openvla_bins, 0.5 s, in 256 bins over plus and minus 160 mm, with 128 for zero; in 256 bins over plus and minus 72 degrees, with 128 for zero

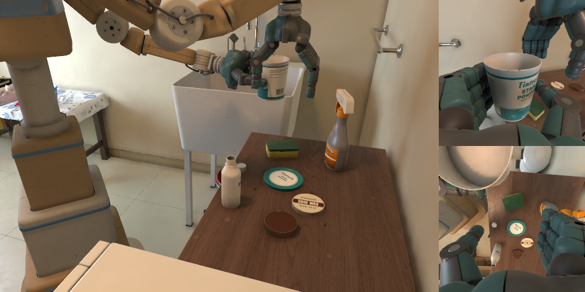R 182 -179 930, 2 88 47, 96 11 -24, 127, tips 0 -78 180, 43 75 184, 14 75 184, -14 75 184, -43 75 184. L 163 -225 1083, 82 32 -46, -56 39 -73, 90, tips 0 60 180, 43 -56 184, 14 -56 184, -14 -56 184, -43 -56 184. Camera 523, -1 -88 -47

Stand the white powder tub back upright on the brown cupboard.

134 39 159 128 145 137 208 128 128 128 128 128 128 128 128 128 128 128 128 128 128 128 128 128 128 128 128 128 123 128 128 128 128 128 128 128 128 128 128 128 128 128 128 128
